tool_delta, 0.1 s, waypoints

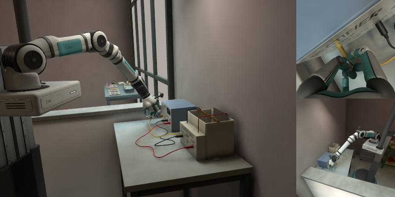R 45 417 1426, 47 88 2, -86 46 -21, 39, tips 0 28 100, 9 5 133, 16 22 108, -16 22 108, -9 5 133. Base. Camera 464, -1 20 98, 100 5 0

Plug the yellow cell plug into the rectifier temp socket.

R500499501499500501499t500500500i494494498m500500500r500499500l507494498 B500500500
